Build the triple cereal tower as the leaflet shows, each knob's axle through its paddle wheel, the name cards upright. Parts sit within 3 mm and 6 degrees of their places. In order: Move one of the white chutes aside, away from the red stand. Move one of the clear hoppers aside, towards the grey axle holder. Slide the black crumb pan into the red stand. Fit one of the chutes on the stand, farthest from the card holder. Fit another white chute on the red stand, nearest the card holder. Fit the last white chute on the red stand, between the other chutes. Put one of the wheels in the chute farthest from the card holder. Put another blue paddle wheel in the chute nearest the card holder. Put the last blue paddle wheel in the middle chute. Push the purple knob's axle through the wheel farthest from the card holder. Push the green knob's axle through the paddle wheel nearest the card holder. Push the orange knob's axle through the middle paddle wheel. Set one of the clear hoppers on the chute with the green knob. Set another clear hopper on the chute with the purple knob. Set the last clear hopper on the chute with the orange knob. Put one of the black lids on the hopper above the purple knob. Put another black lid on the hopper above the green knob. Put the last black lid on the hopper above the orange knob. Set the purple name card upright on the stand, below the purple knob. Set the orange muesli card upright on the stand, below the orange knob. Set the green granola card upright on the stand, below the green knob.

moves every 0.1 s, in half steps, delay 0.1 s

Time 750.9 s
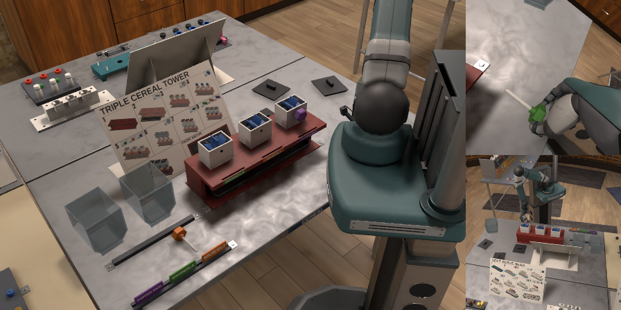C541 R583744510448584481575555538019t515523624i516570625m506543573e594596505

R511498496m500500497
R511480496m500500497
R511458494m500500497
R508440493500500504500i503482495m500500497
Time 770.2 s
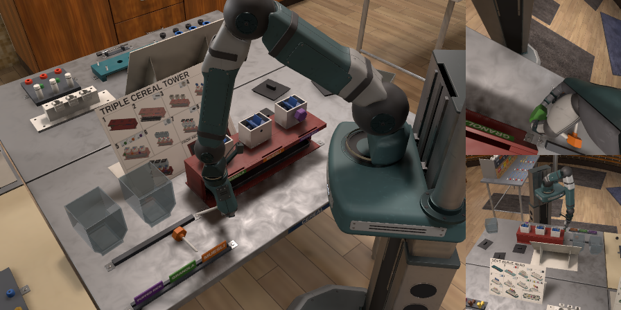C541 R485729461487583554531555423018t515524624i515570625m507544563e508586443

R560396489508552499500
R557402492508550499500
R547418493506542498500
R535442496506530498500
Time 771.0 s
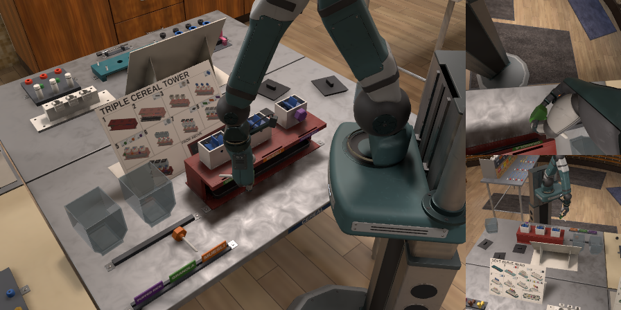C541 R502700457514581557492559419018t515524624i515570625m507544563e536563439

hold
hold
B504500499
B517500494
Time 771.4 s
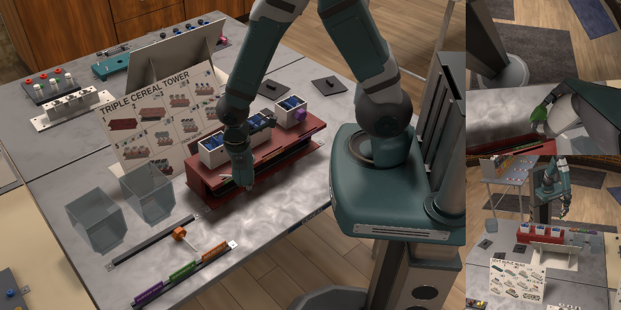C541 R502701457515580557492559420018t515524624i515570625m507544563e535563440

B533500488
B546500485
B550500484
B546500485
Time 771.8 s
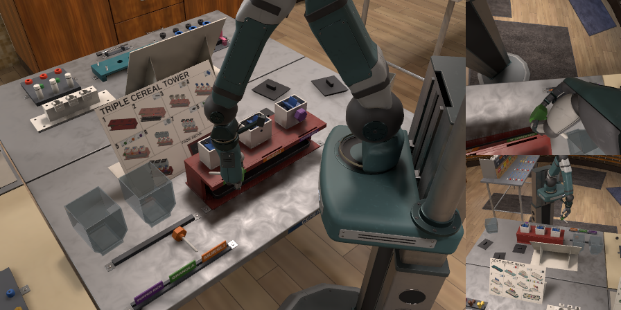C541 R493700460516580558489560421018t515524624i515570625m507544563e523564445

B533500488
B515500494
B493500495
B473500489
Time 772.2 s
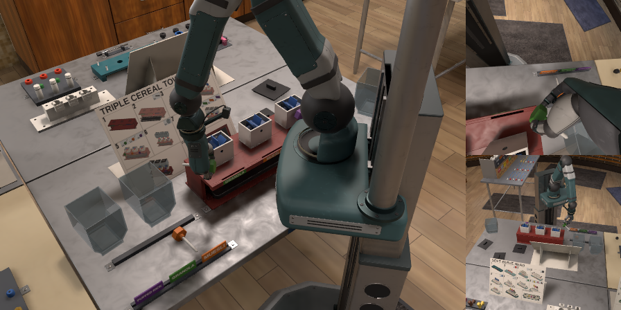C541 R475702470520580556488559420018t515524624i515570625m507544563e511564450

B457501482
B448501483
B450501480
B464501482
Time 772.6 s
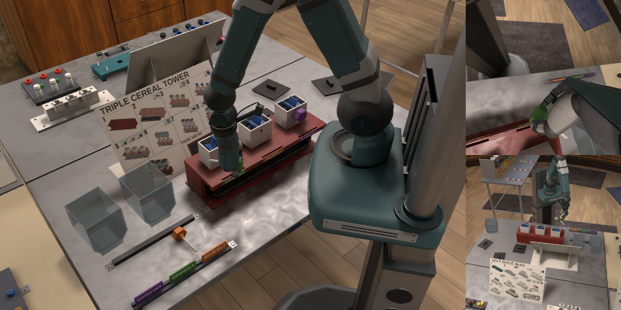C541 R497700469520581556483559421018t515524624i515570625m507544563e525564449

B481501488
hold
hold
hold
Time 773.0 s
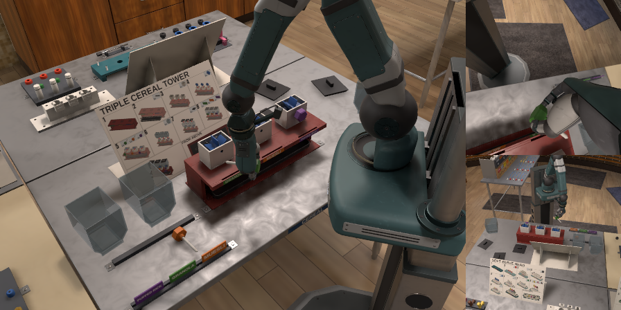C541 R506700467522580556481560422018t515524624i515570625m507544563e535564447

hold
hold
hold
hold
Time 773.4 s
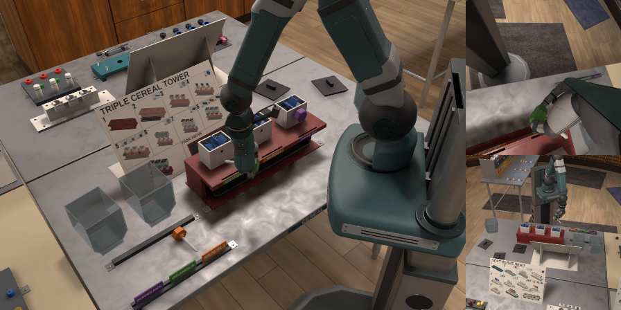C541 R505701469523580555481559422018t515524624i515570625m507544563e534565449

hold
hold
hold
R502500493504510499500 B500500500
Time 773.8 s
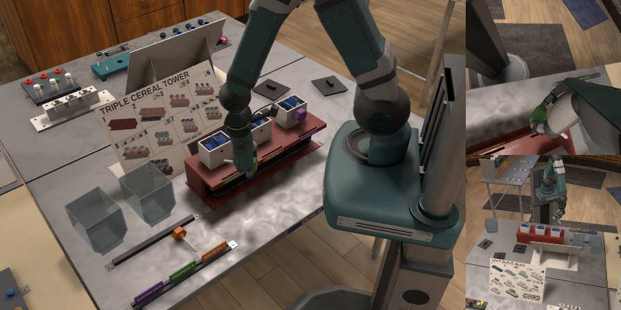C541 R504701470523581554481558421018t515524624i515570625m507544563e535564447

R496500501506520498500
R491502505506532498500
R488504507506540498500
R482506509506546500500
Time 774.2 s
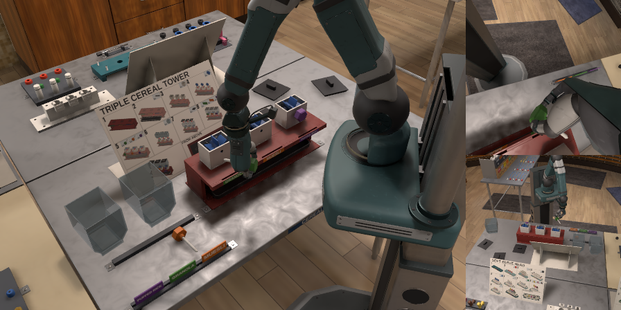C541 R504701469530580552472559425018t515524624i515570625m507544563e534564447

R482506509506546500500
R483504506506544500500
R485504501506542500500
R485510506506534500500
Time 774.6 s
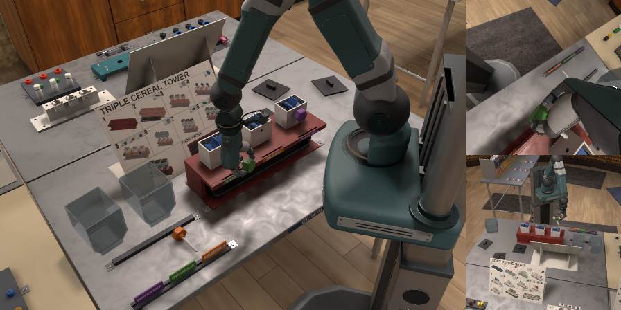C541 R501701470545579541450561439018t515524624i515570625m507544563e532566449

R483520513504526499500
R482530520504518499500
R482532520504510499500
R490522514504504500500
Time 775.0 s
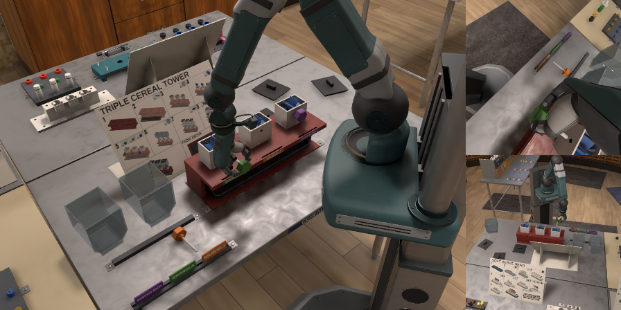C541 R497705472553578532439562451018t515524624i515570625m507544563e527569451

hold
hold
hold
hold
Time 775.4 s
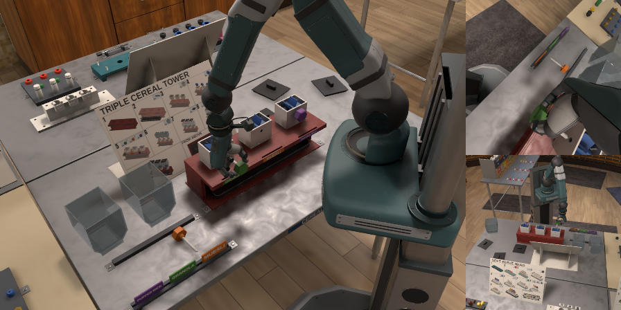C541 R495708474553579531437562452018t515524624i515570625m507544563e525571453

hold
R499502503
R496502506
R495502508
